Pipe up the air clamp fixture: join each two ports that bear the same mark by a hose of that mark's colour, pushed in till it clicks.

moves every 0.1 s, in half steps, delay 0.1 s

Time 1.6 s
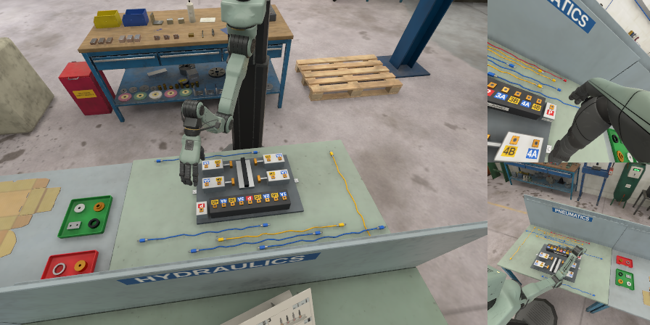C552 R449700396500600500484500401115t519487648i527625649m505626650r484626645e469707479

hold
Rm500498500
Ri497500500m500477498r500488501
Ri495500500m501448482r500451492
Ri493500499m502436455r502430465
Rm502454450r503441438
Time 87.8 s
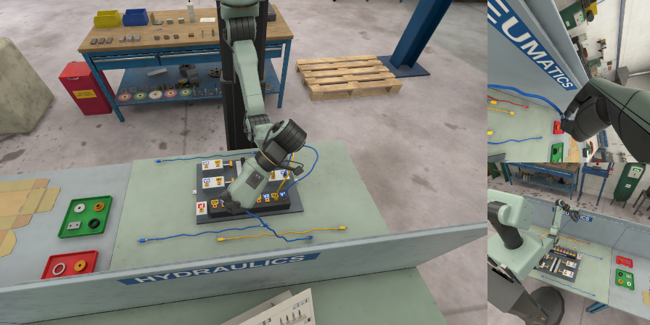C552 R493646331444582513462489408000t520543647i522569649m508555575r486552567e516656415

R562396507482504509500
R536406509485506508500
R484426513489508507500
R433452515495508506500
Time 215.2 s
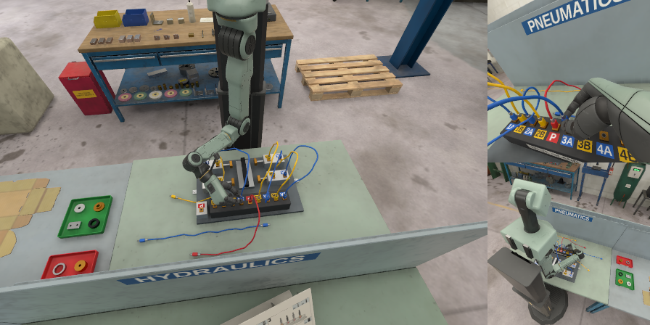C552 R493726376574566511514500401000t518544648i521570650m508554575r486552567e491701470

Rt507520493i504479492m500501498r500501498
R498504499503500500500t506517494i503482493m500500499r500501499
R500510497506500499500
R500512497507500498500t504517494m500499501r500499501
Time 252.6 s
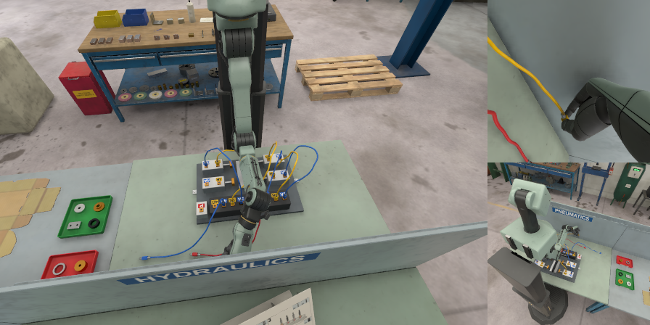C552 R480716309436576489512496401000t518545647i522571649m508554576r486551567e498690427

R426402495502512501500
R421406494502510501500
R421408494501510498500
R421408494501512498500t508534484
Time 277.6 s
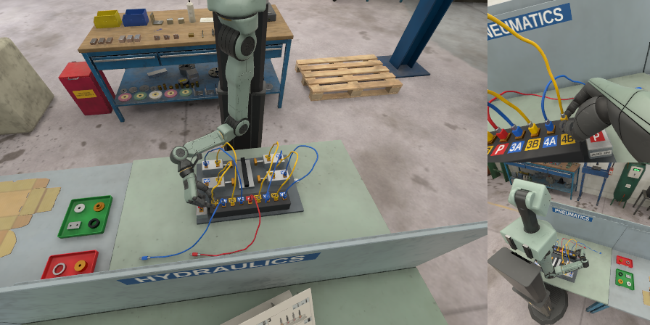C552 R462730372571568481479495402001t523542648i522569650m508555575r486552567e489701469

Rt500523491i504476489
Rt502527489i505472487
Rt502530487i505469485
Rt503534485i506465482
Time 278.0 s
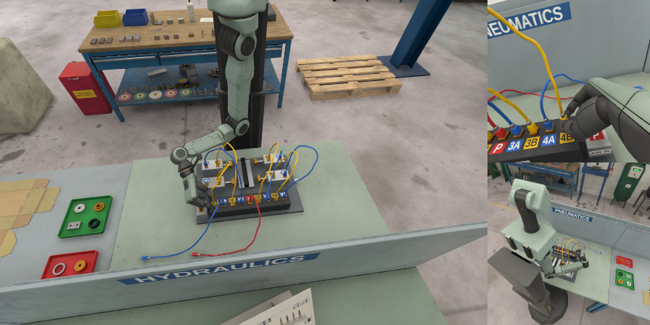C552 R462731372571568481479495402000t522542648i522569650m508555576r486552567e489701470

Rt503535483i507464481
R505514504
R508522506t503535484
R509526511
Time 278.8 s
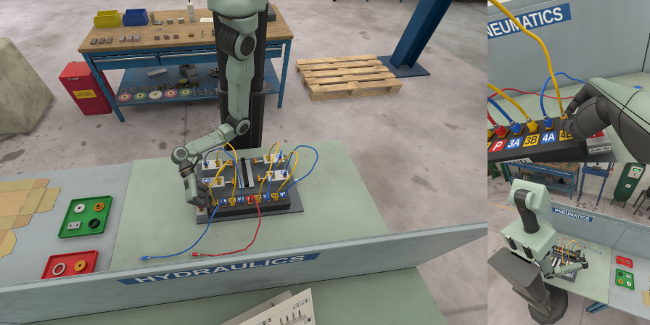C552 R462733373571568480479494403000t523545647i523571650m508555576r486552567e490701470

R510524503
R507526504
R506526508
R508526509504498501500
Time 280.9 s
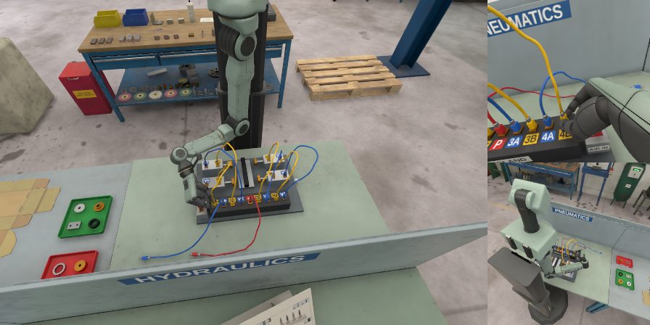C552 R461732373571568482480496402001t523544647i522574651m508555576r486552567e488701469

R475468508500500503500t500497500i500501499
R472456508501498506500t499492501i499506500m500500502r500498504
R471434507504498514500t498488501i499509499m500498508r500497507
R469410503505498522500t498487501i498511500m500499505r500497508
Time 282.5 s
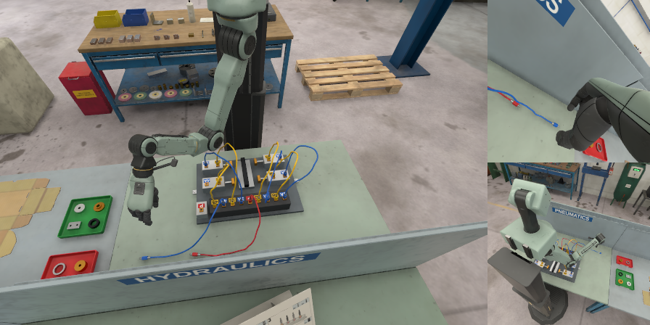C552 R412695339486599498496497400033t520520648i520592650m508552590r487549580e460686430

R445556431498494546500
R464592449498494546500
R478614464497494544500
R487620471496494539500
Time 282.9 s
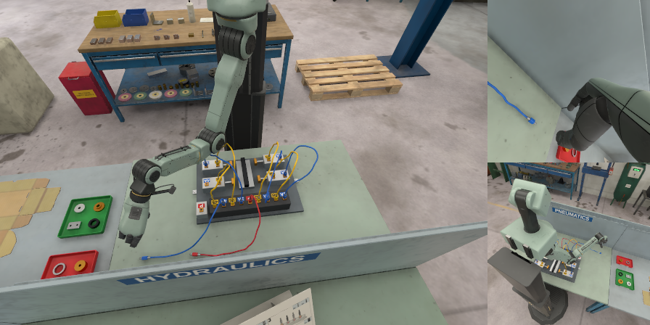C552 R398712324452587497501497400033t520520648i520592650m508552590r487549580e464686426

R491616477496494533500
R491606482495496527500
R496582489497496519500
R498556496
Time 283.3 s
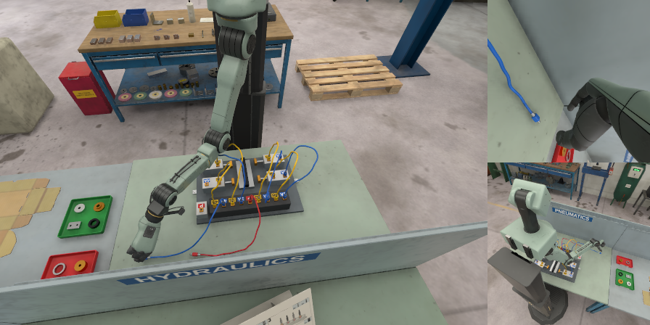C552 R396732319435576494505497400033t520520648i520592650m508552590r487549580e468688428

R500530500499498504500
R500512503499500502500
hold
hold
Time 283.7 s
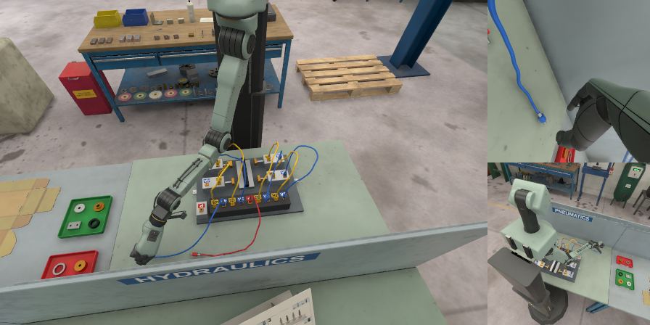C552 R395736319434575494505496400033t520520648i520592650m508552590r487549580e468688429

R502502501
hold
hold
R500500500
R498516499500498500500t500503501i500496500
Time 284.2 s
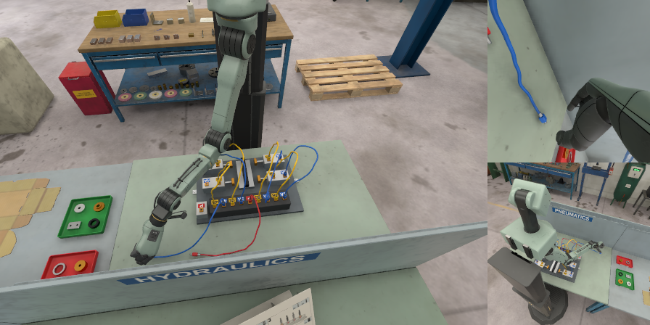C552 R396736319434575494505496400033t520520648i520592650m508552590r487549580e469688429

R496542499500496500500t500507501i500493500
R494556501500494500500t499510500i500490500
R493556499499492502500t500511500i501489500
R496548499t500506499i500494499m500500499
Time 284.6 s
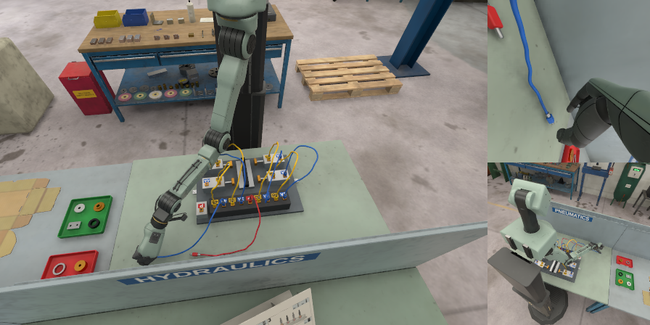C552 R395746319434575491509496400021t519528649i520584650m508552590r487549580e467687428

R500538500500498500500t502520494i503480494m500500497r500500497
R503526500t499500500i500498500m500501500r500499500
R502516501t500499500i500500501m500500501r500500501
R502510501t499496501i499504501m499500500r500501500
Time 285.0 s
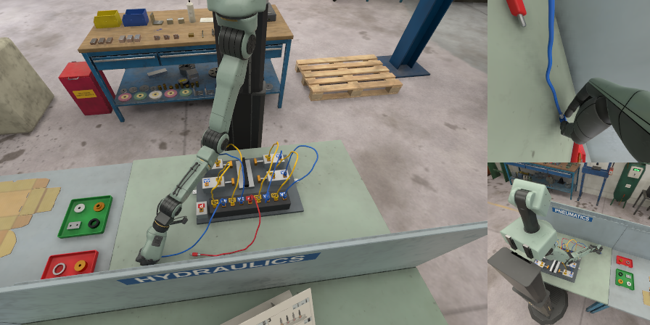C552 R394753318434575490510496401005t520539647i521573649m508553588r487548579e466686426

Rt500504499i500497499m500500498r500501498
Rt500498501i500503501m500500501r500500501
R500500500
Ri499504501
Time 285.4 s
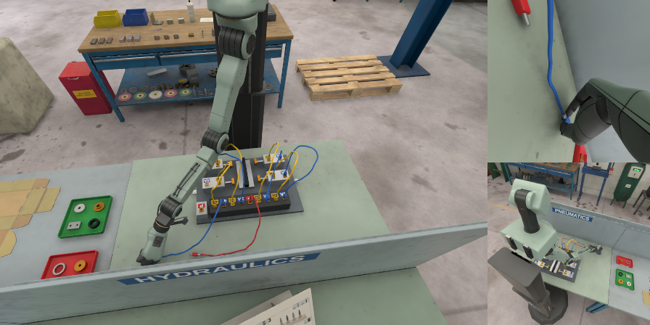C552 R394754319434575490510496401008t519537648i521575650m508552589r487549579e466686426

Rt500500501i499500500
Rt500504500i500495500
hold
Rt501505500i501495500
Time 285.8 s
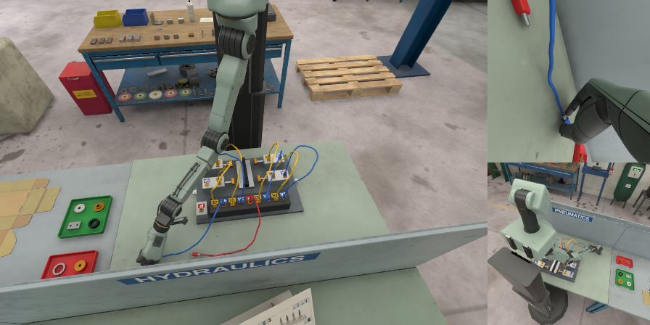C552 R394754319434575490510496401008t519537649i521575650m508552590r487549580e466686426

Rt501504500i501495500
Rt501500500i500499500
Rt502516494i503482493m500500498r500500498
Rt504532486i506467484m500499496r500500496
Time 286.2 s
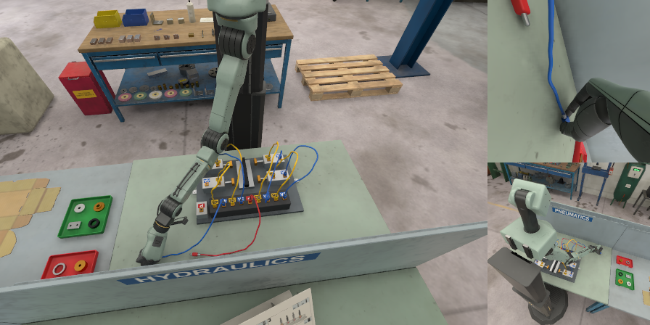C552 R394754319434575490510496401004t519539649i521573651m508552590r487549580e466686426

Rt503526490i505474489
Rt503517494i503481493m500500496r500500496
Rt505517494m500500496r500500497
Rm500500496r500500497
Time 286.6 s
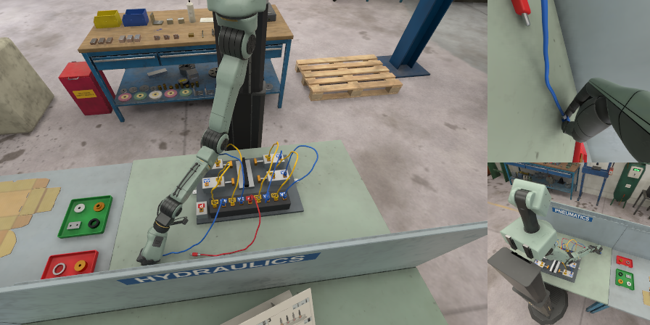C552 R394754319434575490510496401000t517543647i522569649m508552586r487549576e466686426

Rm500500496r500500497
hold
Rt505516495i503482493m500500496r500501497
R500496500
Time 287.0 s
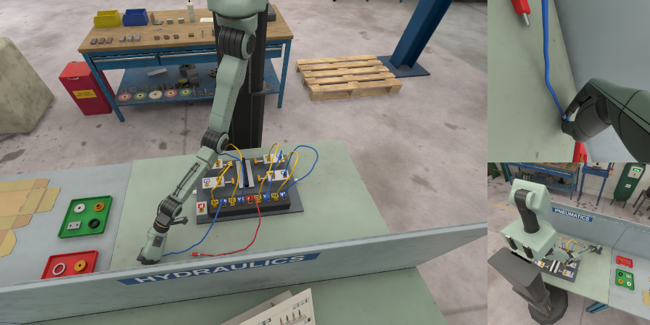C552 R394754319434575490510496401000t518543647i522570650m508552580r487549571e466686426

R500480500500500497500t505515495i503483493m500500497r500501497
R500458500501502496500i502484494m500501498
R499432504502504488500t504514495r500501498
R502412510501506480500t505516494i503483493m500502499r500502499
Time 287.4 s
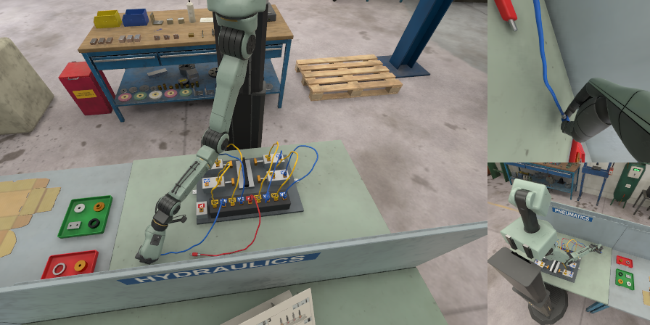C552 R395745319438578491509496400000t519542647i522569650m508553577r487550568e466687428

R503398515503508471500t505520493i504479491m500501499r500502499
R503394521504510464500t505526490i505474488
R508396530502510460500t505529488i505471486
R514406546502512457500t507533486i506468484
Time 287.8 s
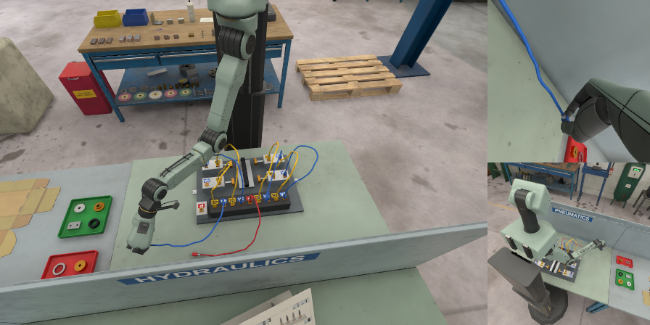C552 R397723324459591496502496400000t518543647i522569649m508554576r487552567e462686428

R525436567502512457500t507534484i506466482
R535472589502512457500
R540494601501512459500t508533485
R541500604499512457500
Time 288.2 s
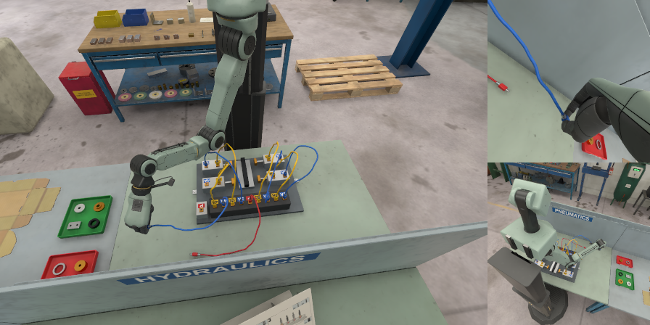C552 R406715342488599497492496400000t518544647i523569649m508554576r486552567e462689436

R541502604499512457500
R542502603498512459500
R542502603498512459500
R542502603496512458500
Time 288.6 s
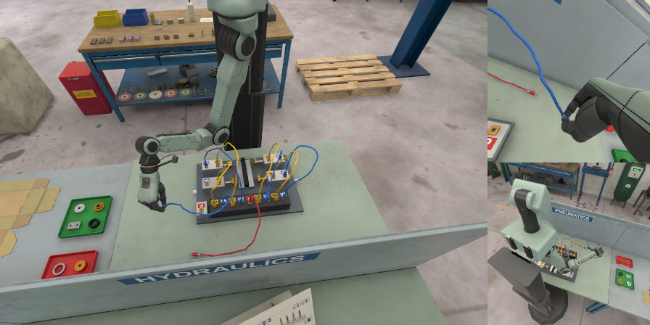C552 R416715365518598494482497402000t518544647i523569649m508554576r487552567e466695450

R548504602495512459500
R553504599494512461500
R563504589494510461500
R573506581492510460500
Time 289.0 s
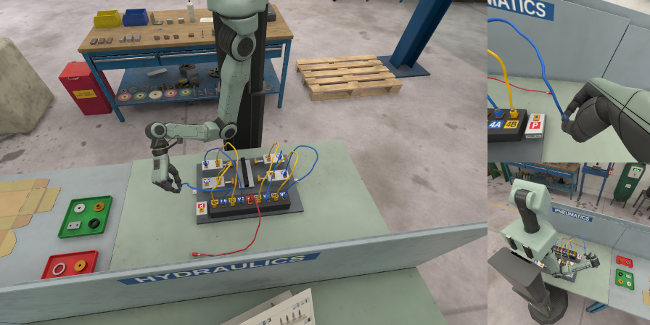C552 R429715386544588485473498404000t518544647i523569649m508554576r487552567e477700464

R578512578492512460500
R578518575491512461500t510533485i506466482
R564538561491508467500
R544558544493506474500
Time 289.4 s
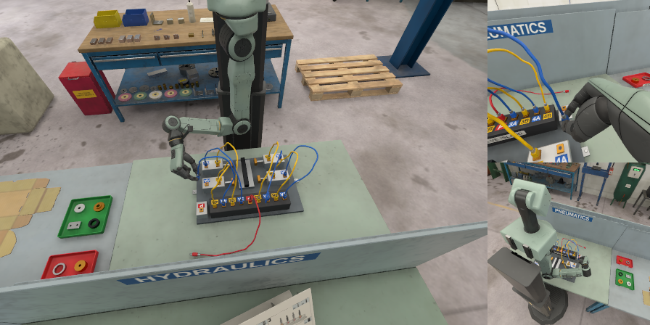C552 R446719401565572475465499407000t519543647i522569649m508554576r487552567e495701473

R522558524496504483500t509531486i507468484
R506546508t507524490i505475488m500500499r500500499
R500524500t507528488i506471486
R500508500
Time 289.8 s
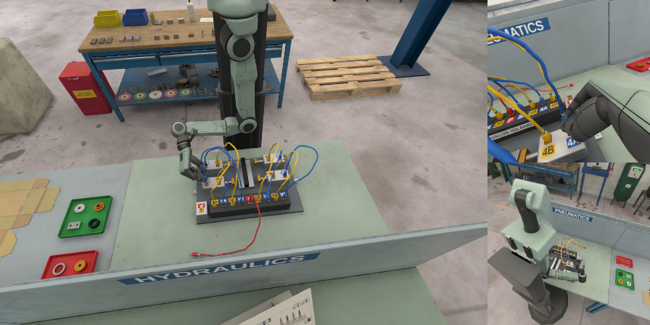C552 R450728404569566472463500407000t521543647i522569649m508554575r487552567e500701475

Rt505524490i505475489
Rt504517494i503482493
Rt503513496i502486495
hold
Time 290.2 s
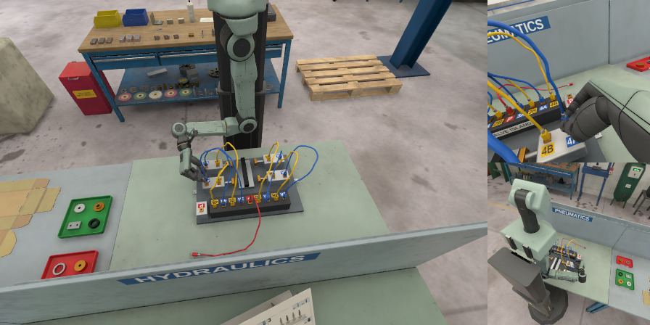C552 R450728404569567472463500407001t521542647i522570649m508554575r487552567e500701475

hold
R498512499499500504500
R498524499495500509500
R501522498
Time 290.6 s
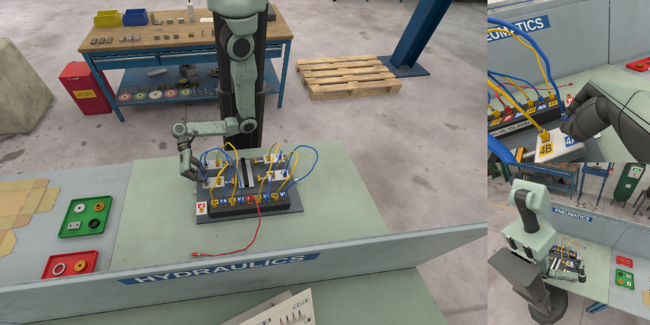C552 R449731404567568471463497407001t521541648i522569649m508554575r487552567e501701475

R500514500
R502514501
R503516503
R503516503t501518494i503482493m500500501r500500501
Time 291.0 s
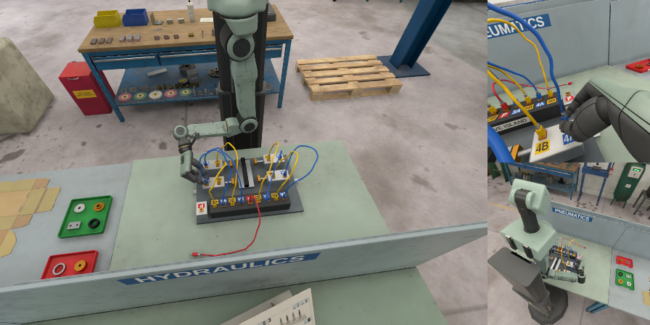C552 R449734404567568470463496407001t523542648i522570649m508554575r487552567e501700475

Rt500521492i504478490
Rt500525490i505474488
Rt501528488i506470486
Rt501531487i507467484
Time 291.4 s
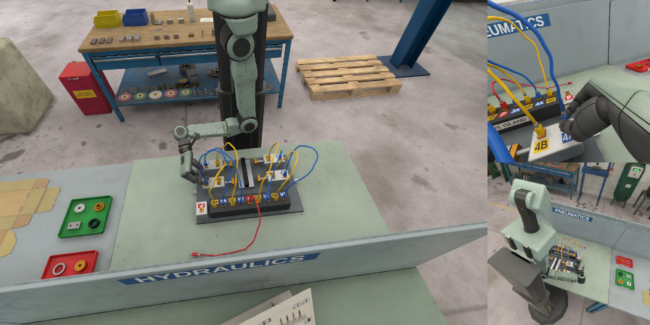C552 R449734404567568470463496407000t524543647i522570649m508554576r487552567e501700475

Rt501532485i507465482
R506508499t500532485
R505508497
R505508497
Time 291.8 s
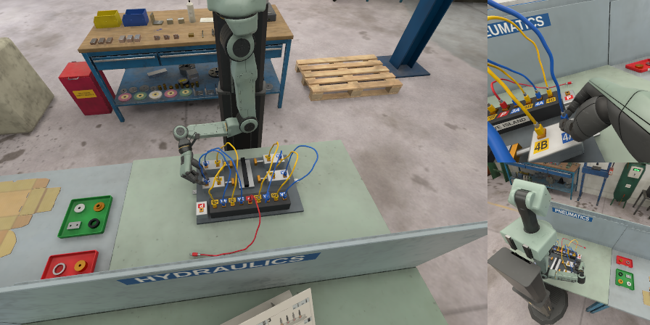C552 R449734404567568470463496407000t524544647i522570649m508554576r486552567e501701475

R508508499
hold
R506508502
R505508504
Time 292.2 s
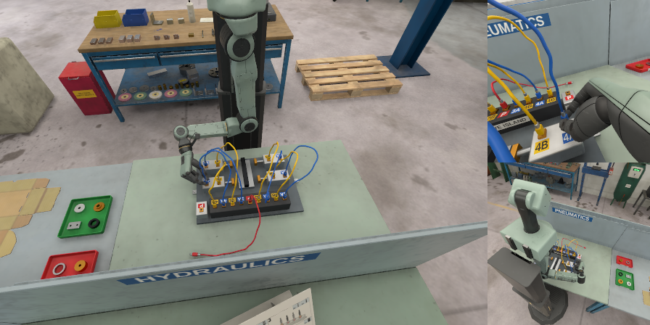C552 R449734404566569470463496407000t523544647i522570649m508554576r486552567e501700475

R502508501t499531486
hold
R506508499
hold
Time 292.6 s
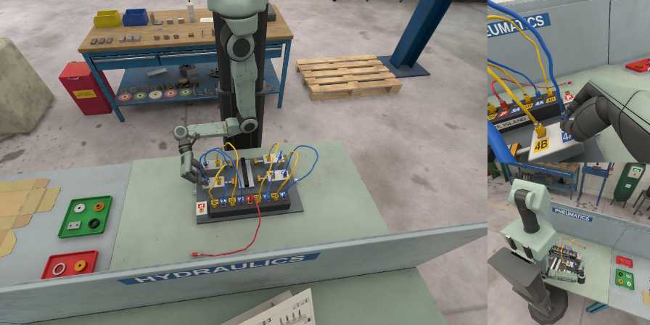C552 R449734404567568470463496407000t522544647i522570649m508554576r486552567e501701475

R504506498
hold
hold
hold
R506516499
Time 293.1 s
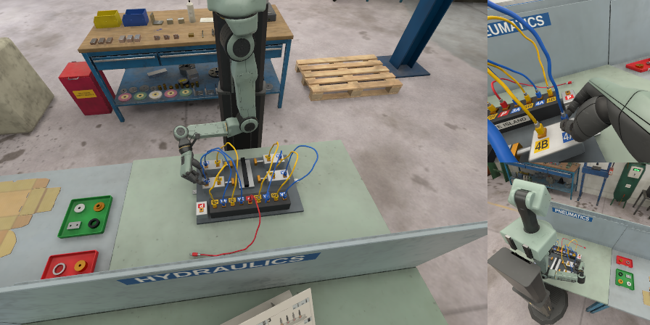C552 R449734404567569471463496407000t522544647i522570649m508554576r486552567e501700475

R509526502
R509530505t503532485
R510530506
R514528502
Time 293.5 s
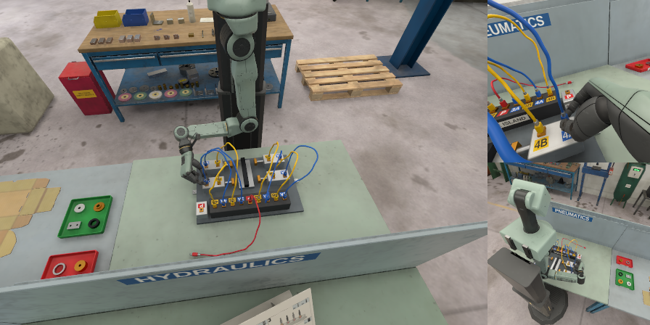C552 R449736405566568470463495407000t523544647i522570649m508554576r486552567e502700475

R516524500
R513524500
R510524501
R509526502
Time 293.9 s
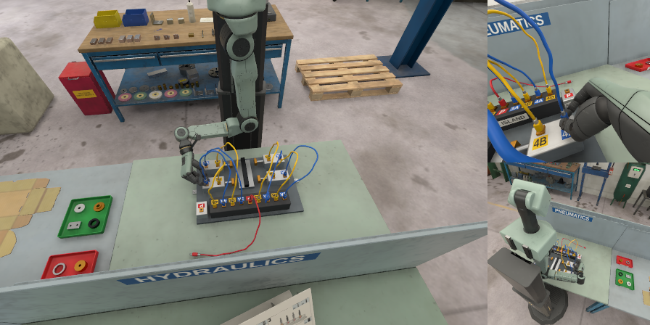C552 R449737405566568469463495407000t525545646i522571649m508554576r486552567e502700475

R509526505
R512524505
R514522502
hold
